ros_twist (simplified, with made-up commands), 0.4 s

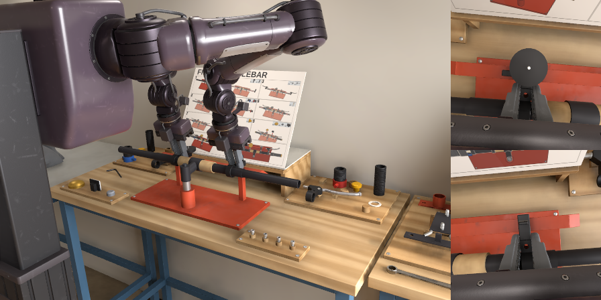R 462 -167 119, 29 -1 -96, 0 -100 1, 15. L 462 33 118, 27 0 -96, -1 -100 -1, 15. Base. Camera -479 -784 545, 78 54 -32, 55 -83 -5

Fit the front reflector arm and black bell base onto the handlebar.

right_twist: {linear: {x: 0.001, y: 0.001, z: 0.000}, angular: {x: 0.00, y: 0.00, z: 0.00}}
right_gripper: {position: 0.000}
left_twist: {linear: {x: -0.001, y: -0.022, z: 0.000}, angular: {x: 0.00, y: 0.00, z: 0.00}}
left_gripper: {position: 0.000}
cmd_vel: {linear: {x: 0.000, y: 0.000}, angular: {z: 0.000}}
